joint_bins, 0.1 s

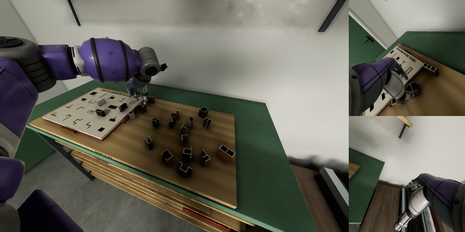R joints 169 75 -78 115 -85 115 -129, 370 -340 365, 0 0 -100, 97 -26 0, 96, tips 15 -12 123, 21 106 124, 4 106 125, -13 107 122. L joints 141 58 -113 96 66 -100 117, 539 404 85, 0 0 -100, -14 -99 0, 23, tips 15 -20 124, 15 -73 125, 7 -44 74, -10 -40 66. Torso joints 353. Base. Head 27 40. Camera 184 39 391, 68 35 -64, 45 -89 0

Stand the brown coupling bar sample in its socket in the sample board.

128 128 128 128 128 128 128 255 128 128 128 128 128 128 128 128 128 128 128 128 128 128 128 128 128 128 128 63 128 128 128 128 128 128 128 128 128 128 128 128 128 128 128 128 128 128
